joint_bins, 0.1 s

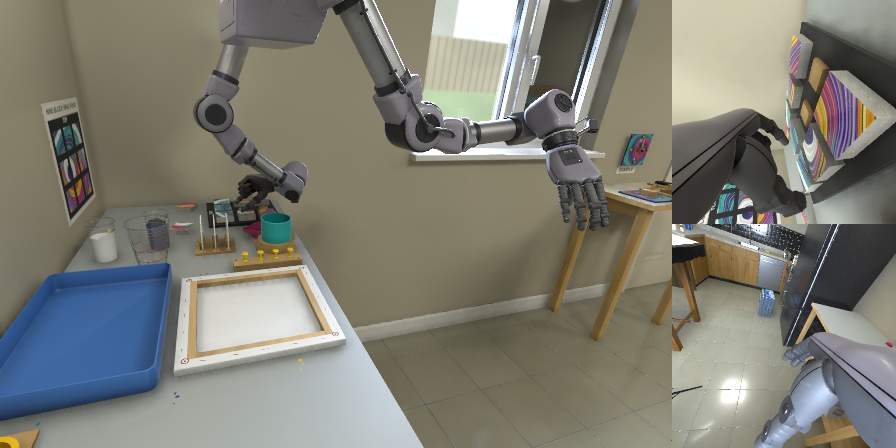R joints 29 3 67 -36 -97 119, 558 -412 252, 28 -10 -95, -47 -88 -5, 96, tips 15 -12 123, 26 105 124, 5 106 125, -16 106 122, -40 102 103. L joints -30 -5 81 -40 -109 90, -22 333 67, -81 -6 -59, 15 -98 -11, 45, tips 15 -5 124, 24 -87 126, 5 -43 72, -11 -40 64, -27 -38 57. Torso joints 782. Base. Camera -204 -852 474, 39 84 -37, 92 -39 6

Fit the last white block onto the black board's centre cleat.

128 128 128 128 128 128 255 128 128 128 128 128 128 128 128 128 128 128 128 128 128 128 122 133 136 146 126 137 118 128 127 128 128 128 128 128 128 128 128 128 128 128 128 128 128 128 128 128
